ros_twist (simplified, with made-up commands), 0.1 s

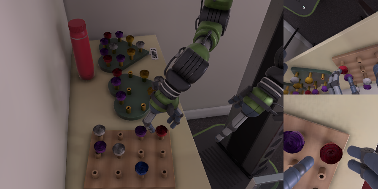R 439 -6 84, 0 0 -100, -100 9 0, 50, tips 0 -34 146, 12 33 147, -12 33 146. L 298 119 165, 21 -37 -91, 86 50 0, 126, tips 0 75 145, 12 -74 147, -12 -74 147. Base. Camera 746 409 744, -34 -61 -71, -87 49 0

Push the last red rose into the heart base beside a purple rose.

right_twist: {linear: {x: 0.006, y: 0.004, z: -0.075}, angular: {x: 0.00, y: 0.00, z: 0.00}}
right_gripper: {position: 0.045}
right_thumb: {thumb_x: 0.000, thumb_y: 0.049, thumb_z: 0.000}
right_index: {index_x: 0.000, index_y: -0.050, index_z: -0.001}
right_middle: {middle_x: 0.000, middle_y: -0.041, middle_z: -0.008}
left_twist: {linear: {x: 0.000, y: 0.000, z: 0.000}, angular: {x: 0.00, y: 0.00, z: 0.00}}
left_gripper: {position: 0.126}
left_thumb: {thumb_x: 0.000, thumb_y: 0.000, thumb_z: 0.000}
left_index: {index_x: 0.000, index_y: 0.000, index_z: 0.000}
left_middle: {middle_x: 0.000, middle_y: 0.000, middle_z: 0.000}
cmd_vel: {linear: {x: 0.000, y: 0.000}, angular: {z: 0.00}}
